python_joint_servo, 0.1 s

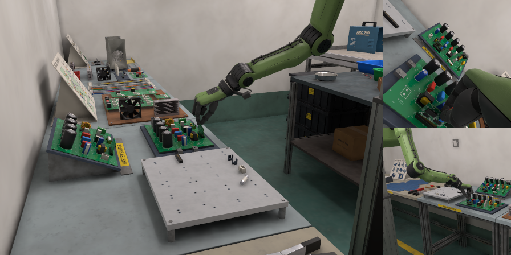R joints -12 27 84 -24 15, 438 -388 30, 20 -27 -94, 98 -2 21, 0, tips 14 42 124, 17 53 125, 6 43 71, -10 41 63. Torso joints 892. Base. Camera 795 728 414, -26 -91 -33, -96 28 -2
arm.servo_j([-0.211, 0.465, 1.461, -0.423, 0.261])
arm.gripper.move(0.000)
arm.move_thumb(0.014, 0.042, 0.124)
arm.move_index(0.017, 0.053, 0.125)
arm.move_middle(0.006, 0.043, 0.071)
arm.move_ring(-0.010, 0.041, 0.063)
torso.move(0.892)
base.move(0.000, 0.000, 0.000)

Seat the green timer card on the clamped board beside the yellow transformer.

arm.servo_j([-0.208, 0.463, 1.463, -0.438, 0.254])
arm.move_thumb(0.016, 0.048, 0.121)
arm.move_index(0.017, 0.048, 0.123)
arm.move_middle(0.006, 0.043, 0.072)
